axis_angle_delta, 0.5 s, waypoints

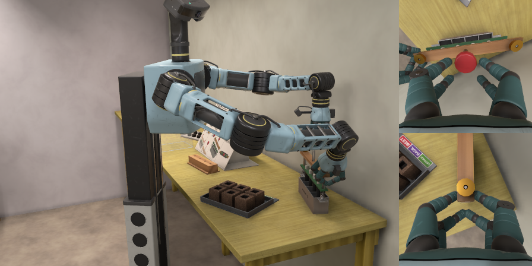R 547 -70 149, -9 56 -82, 99 17 1, 21, tips 18 -18 130, 19 19 130, -19 5 125, -19 -5 125. L 540 76 234, 0 0 -100, -2 100 0, 46, tips 19 31 131, 19 -31 131, -19 -31 131, -19 31 131. Base. Camera 349 -1328 622, -17 96 -24, 99 17 -4

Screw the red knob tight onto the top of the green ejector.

right position: 0.0 0.0 0.0; gripper: 0.6; thumb: 0.0 3.0 -1.6; index: 0.0 -4.6 -3.4; middle: 0.0 -2.9 -2.3; ring: 0.0 2.9 -2.3
left position: 0.0 0.7 0.0; rotation: 0.00 0.00 1.00 20.5; gripper: 4.6; thumb: 0.0 0.0 0.0; index: 0.0 0.0 0.0; middle: 0.0 0.0 0.0; ring: 0.0 0.0 0.0
base: 0.0 0.0 0.0
